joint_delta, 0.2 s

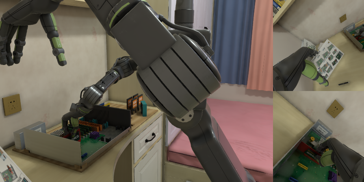R joints 71 14 -101 96 29 -83 102, 490 7 88, 6 0 -100, 99 -14 5, 1, tips 16 40 123, 23 56 125, 6 55 125, -10 43 56, -22 42 51. L joints 89 104 -40 120 104 -96 22, 285 430 473, 0 -2 -100, -100 0 0, 96, tips 15 12 123, 21 -106 124, 4 -106 125, -13 -107 122, -28 -104 102. Torso joints 458. Base. Camera -54 852 531, 27 -93 -25, -96 -28 -1

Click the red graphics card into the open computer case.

R504502503504502496499499t501507497i499497499m500497498r500500500l500500501 L500501499501501501500500 B500500500
